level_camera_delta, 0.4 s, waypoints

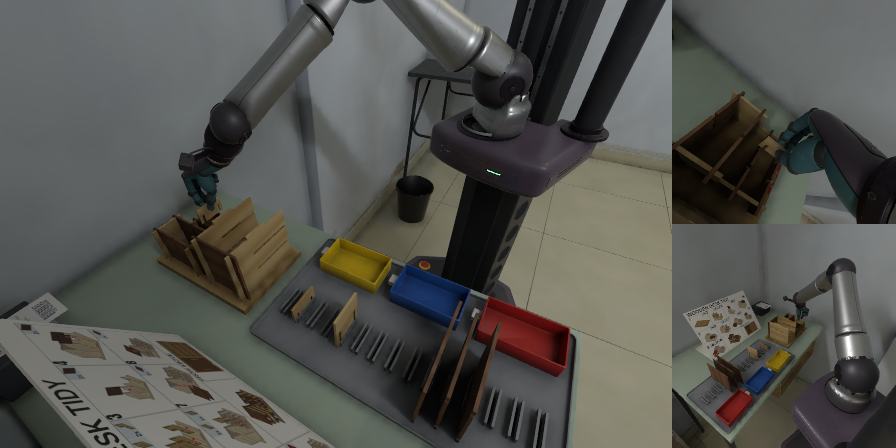R -322 457 610, -3 100 -5, -91 0 42, 0, tips 15 40 124, 21 56 125, 4 54 123, -10 40 66, -21 39 59. Base. Camera 558, -3 66 75, 100 5 0

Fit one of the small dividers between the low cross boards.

R500511501500500500499t501513495i499494498m500497499r500500500l500500500 B500500500
